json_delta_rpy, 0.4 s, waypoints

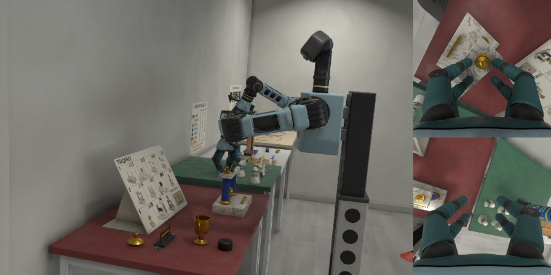R 455 -345 364, 41 -11 -91, 33 -91 25, 48, tips 19 -32 131, 19 32 131, -19 33 131, -19 -33 131. L 423 -35 195, 0 0 -100, 75 66 0, 33, tips 18 25 131, 19 -24 131, -19 -24 131, -19 24 131. Base. Camera 57 1757 587, 25 -96 -14, -96 -26 6

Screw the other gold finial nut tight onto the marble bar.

{"right": {"position": {"x": -0.1, "y": -0.1, "z": 0.0}, "rotation": {"roll": -0.1, "pitch": 0.1, "yaw": 0.0}, "grip": 0.44, "thumb": {"thumb_x": 0.0, "thumb_y": -0.2, "thumb_z": 0.0}, "index": {"index_x": 0.0, "index_y": 0.3, "index_z": 0.0}, "middle": {"middle_x": 0.0, "middle_y": -0.3, "middle_z": 0.0}, "ring": {"ring_x": 0.0, "ring_y": 0.3, "ring_z": 0.0}}, "left": {"position": {"x": 7.1, "y": 13.1, "z": -2.2}, "rotation": {"roll": 0.2, "pitch": 0.1, "yaw": 47.7}, "grip": 0.30, "thumb": {"thumb_x": -0.1, "thumb_y": 0.3, "thumb_z": 0.0}, "index": {"index_x": 0.0, "index_y": -0.1, "index_z": 0.0}, "middle": {"middle_x": 0.0, "middle_y": 0.2, "middle_z": 0.1}, "ring": {"ring_x": 0.0, "ring_y": -0.2, "ring_z": 0.1}}, "base": {"forward": -0.1, "left": -0.2, "turn_left": 0.0}}
